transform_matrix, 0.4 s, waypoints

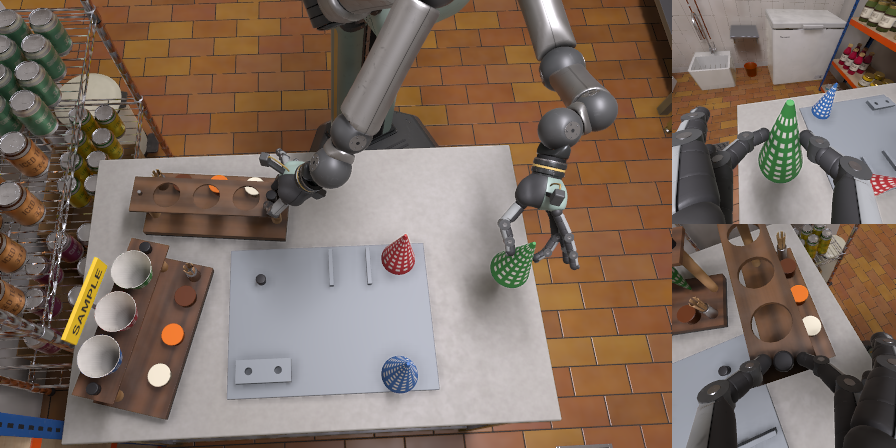R 327 -520 167, -41 -39 -82, -70 72 0, 29, tips 0 -24 145, 23 95 135, 0 22 147, -23 96 135. L 710 -167 262, 61 -58 -54, -68 -73 1, 32, tips 0 26 145, 23 -87 141, 0 -24 147, -23 -86 140. Base. Camera 849 -660 1255, -34 19 -92, 49 87 1
right matrix: -0.591 -0.698 -0.405 0.327 -0.575 0.717 -0.394 -0.520 0.566 0.000 -0.825 0.167; gripper: 0.029; thumb: 0.000 -0.024 0.145; index: 0.023 0.095 0.135; middle: 0.000 0.022 0.147; ring: -0.023 0.096 0.135
left matrix: 0.395 -0.685 0.612 0.710 -0.365 -0.729 -0.580 -0.167 0.843 0.006 -0.538 0.262; gripper: 0.032; thumb: 0.000 0.026 0.145; index: 0.023 -0.087 0.141; middle: 0.000 -0.024 0.147; ring: -0.023 -0.086 0.140
base: 0.000 0.000 0.000

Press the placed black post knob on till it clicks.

right matrix: -0.591 -0.697 -0.406 0.323 -0.575 0.717 -0.394 -0.516 0.566 0.000 -0.825 0.188; index: 0.023 0.102 0.130; middle: 0.000 0.023 0.147; ring: -0.023 0.102 0.129
left matrix: 0.395 -0.685 0.612 0.710 -0.365 -0.729 -0.580 -0.166 0.843 0.006 -0.538 0.262; gripper: 0.017; thumb: 0.000 0.021 0.144; middle: 0.000 -0.016 0.145; ring: -0.023 -0.087 0.140
base: 0.000 0.000 0.001
